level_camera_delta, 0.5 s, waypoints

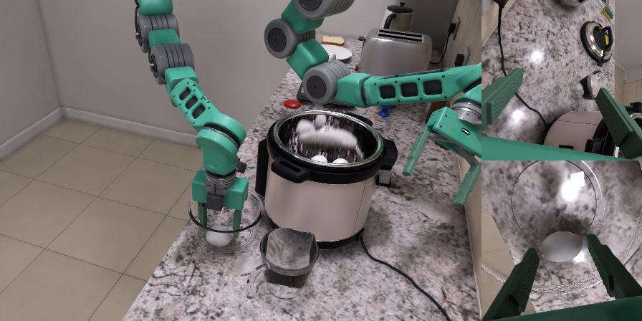R -21 672 711, 0 100 0, 96 0 -26, 66. L 387 477 645, -46 61 -64, -88 -40 25, 104. Camera 716, 2 56 83, 100 -4 0

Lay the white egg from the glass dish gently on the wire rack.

R500522500500500500488 L500500500
